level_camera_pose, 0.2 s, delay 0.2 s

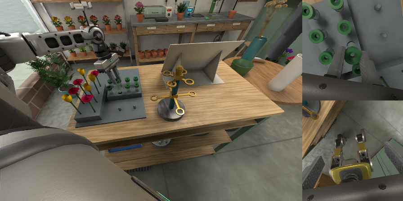R 227 62 122, 0 100 0, 87 0 -50, 110. L -181 347 457, 20 98 -7, -35 1 -94, 27. Base. Head 30 48. Camera 484, 0 74 67, 100 0 0
R557515281500600500587500450110 L455587364520598493465501406027 B500500500 E500500

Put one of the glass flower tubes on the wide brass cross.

L466570358520598494470500405001
